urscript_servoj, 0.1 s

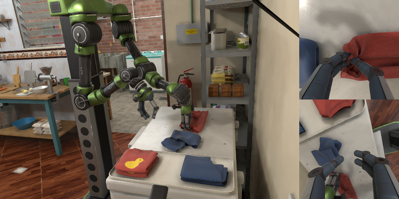R joints 5 -19 141 -7 -75 -171, 404 -267 152, 14 -2 -99, -95 26 -14, 25, tips 0 -22 145, 12 20 147, -12 20 146. L joints -40 42 42 -36 -104 -63, 565 -103 28, 0 2 -100, 19 98 2, 0, tips 0 10 145, 12 -5 147, -12 -4 147. Torso joints 687. Base. Camera 790 -1316 598, -32 90 -30, 95 31 -9
servoj([0.0946, -0.3282, 2.4661, -0.1227, -1.3050, -2.9805]) # right
rq_move(205) # right
set_thumb([0.000, -0.022, 0.145]) # right
set_index([0.012, 0.020, 0.147]) # right
set_middle([-0.012, 0.020, 0.146]) # right
servoj([-0.7011, 0.7272, 0.7380, -0.6307, -1.8159, -1.1022]) # left
rq_move(255) # left
set_thumb([0.000, 0.010, 0.145]) # left
set_index([0.012, -0.005, 0.147]) # left
set_middle([-0.012, -0.004, 0.147]) # left
set_torso([0.687])
set_base([0.000, 0.000, 0.0000])

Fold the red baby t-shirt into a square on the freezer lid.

servoj([0.0946, -0.3286, 2.4657, -0.1228, -1.3041, -2.9805]) # right
rq_move(206) # right
set_thumb([0.000, -0.021, 0.145]) # right
set_index([0.012, 0.020, 0.146]) # right
set_middle([-0.012, 0.021, 0.147]) # right
servoj([-0.6757, 0.6461, 0.9507, -0.6113, -1.8605, -1.2036]) # left
set_thumb([0.000, -0.017, 0.130]) # left
set_index([0.012, 0.017, 0.135]) # left
set_middle([-0.012, 0.017, 0.135]) # left
set_base([0.000, 0.000, 0.0001])
